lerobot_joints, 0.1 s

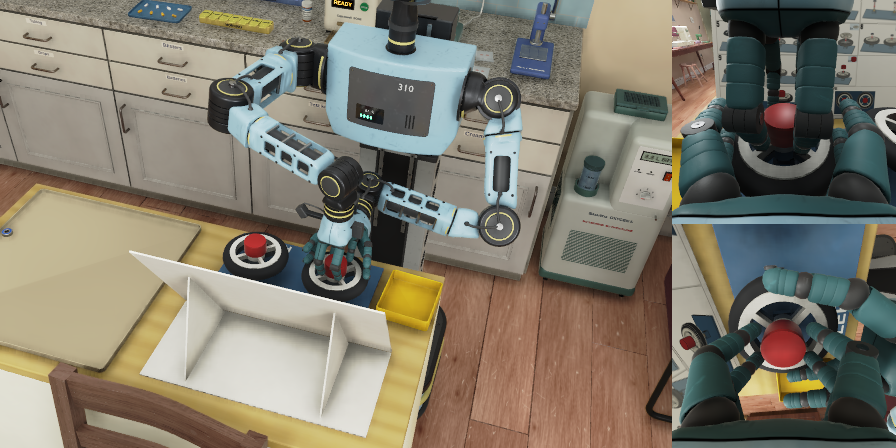R joints 95 16 -98 89 -85 84 78, 460 -6 100, 0 0 -100, -100 9 0, 46, tips 19 -31 131, 19 31 131, -19 31 131, -19 -31 131. L joints 34 19 -86 117 -47 -92 172, 452 -6 100, 99 0 -13, 0 -100 0, 112, tips 19 66 131, 19 -66 131, -19 -66 131, -19 66 131. Torso joints 692. Base. Camera 1495 290 1112, -73 -21 -64, -31 95 4
{"right_j1.pos": 95.1, "right_j2.pos": 16.3, "right_j3.pos": -97.5, "right_j4.pos": 89.3, "right_j5.pos": -84.9, "right_j6.pos": 84.1, "right_j7.pos": 77.5, "right_grip.pos": 41, "right_thumb_x.pos": 18.6, "right_thumb_y.pos": -31.1, "right_thumb_z.pos": 130.9, "right_index_x.pos": 18.6, "right_index_y.pos": 30.8, "right_index_z.pos": 130.9, "right_middle_x.pos": -18.6, "right_middle_y.pos": 30.9, "right_middle_z.pos": 130.9, "right_ring_x.pos": -18.6, "right_ring_y.pos": -30.9, "right_ring_z.pos": 130.9, "left_j1.pos": 34.2, "left_j2.pos": 19.1, "left_j3.pos": -86.3, "left_j4.pos": 116.5, "left_j5.pos": -47.0, "left_j6.pos": -92.4, "left_j7.pos": 172.4, "left_grip.pos": 100, "left_thumb_x.pos": 18.6, "left_thumb_y.pos": 66.1, "left_thumb_z.pos": 131.1, "left_index_x.pos": 18.6, "left_index_y.pos": -66.1, "left_index_z.pos": 131.0, "left_middle_x.pos": -18.6, "left_middle_y.pos": -66.1, "left_middle_z.pos": 131.0, "left_ring_x.pos": -18.6, "left_ring_y.pos": 66.3, "left_ring_z.pos": 131.0, "t1.pos": 691.6, "forward.pos": 0.0, "left.pos": 0.0, "turn_left.pos": 0.0}

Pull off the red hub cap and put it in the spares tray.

{"right_j1.pos": 95.1, "right_j2.pos": 16.3, "right_j3.pos": -97.5, "right_j4.pos": 89.2, "right_j5.pos": -85.0, "right_j6.pos": 84.1, "right_j7.pos": 77.5, "right_grip.pos": 40, "right_thumb_x.pos": 18.6, "right_thumb_y.pos": -28.6, "right_thumb_z.pos": 130.9, "right_index_x.pos": 18.6, "right_index_y.pos": 28.5, "right_index_z.pos": 130.9, "right_middle_x.pos": -18.6, "right_middle_y.pos": 28.5, "right_middle_z.pos": 130.9, "right_ring_x.pos": -18.6, "right_ring_y.pos": -28.5, "right_ring_z.pos": 130.9, "left_j1.pos": 34.2, "left_j2.pos": 19.1, "left_j3.pos": -86.3, "left_j4.pos": 116.4, "left_j5.pos": -47.0, "left_j6.pos": -92.3, "left_j7.pos": 172.5, "left_grip.pos": 100, "left_thumb_x.pos": 18.6, "left_thumb_y.pos": 66.1, "left_thumb_z.pos": 131.1, "left_index_x.pos": 18.6, "left_index_y.pos": -66.1, "left_index_z.pos": 131.0, "left_middle_x.pos": -18.6, "left_middle_y.pos": -66.1, "left_middle_z.pos": 131.0, "left_ring_x.pos": -18.6, "left_ring_y.pos": 66.1, "left_ring_z.pos": 131.0, "t1.pos": 691.4, "forward.pos": 0.0, "left.pos": 0.0, "turn_left.pos": 0.0}
